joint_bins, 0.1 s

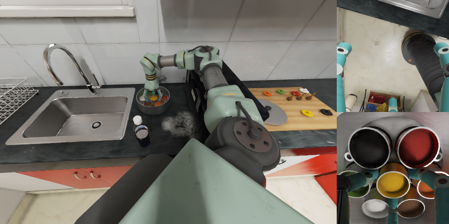R joints 94 56 -106 82 -114 93 43, 533 -418 47, 0 0 -100, -70 71 0, 57, tips 0 -36 146, 32 18 147, -32 19 147. L joints 136 22 -113 62 -102 136 -104, 522 191 435, 0 0 -100, 0 -100 0, 142, tips 0 82 147, 71 -41 147, -71 -41 147. Torso joints 350. Base. Head -48 48. Camera 79 -60 543, 45 -50 -75, -74 -67 0

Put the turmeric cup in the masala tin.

128 128 128 128 128 128 128 105 128 128 128 128 128 128 128 128 128 128 128 128 128 128 128 128 255 128 128 128 128 128 128 128 128 128 128 128 128 128 128 128
